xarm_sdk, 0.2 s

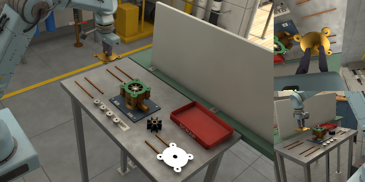R 581 41 164, 0 0 -100, 0 100 0, 23. Base. Camera 31 -811 717, 52 61 -60, 78 -63 4
arm.set_servo_cartesian([580.5, 41.4, 164.1, 180.0, 0.2, 179.9])
arm.set_gripper_position(269)
base.move(0.0, 0.0, 0.0)

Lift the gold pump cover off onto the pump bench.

arm.set_servo_cartesian([579.6, 88.7, 159.1, 180.1, 0.2, 179.9])
arm.set_gripper_position(138)
base.move(0.1, 0.0, 0.0)
